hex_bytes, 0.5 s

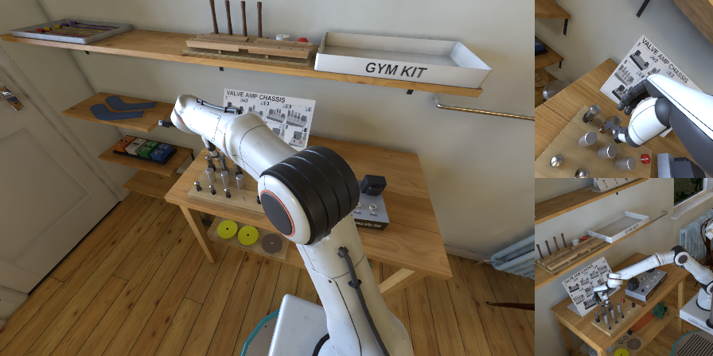R -186 528 633, 2 100 6, 21 -6 98, 39, tips 21 36 176, 33 96 178, 9 97 178, -14 57 94, -31 56 84. Base. Head 19 47. Camera 680, 0 73 68, 100 0 0

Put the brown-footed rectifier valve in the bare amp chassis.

8047E590C81D7F87FFC458028377FF8007BE7FF8007BE7FF800800800800800800800800800800800
